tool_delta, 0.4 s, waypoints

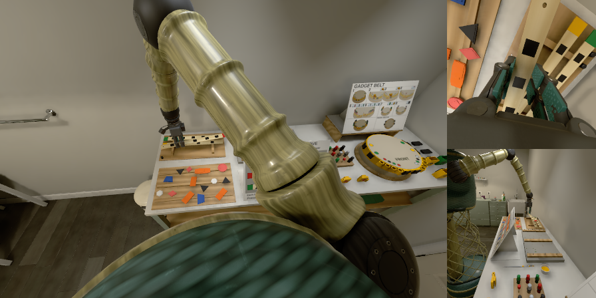R -258 701 645, -1 100 0, -26 0 97, 31. Base. Head -27 50. Camera 819, 0 76 65, 100 0 0

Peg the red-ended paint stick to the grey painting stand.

R434442498501500441491 B500500500
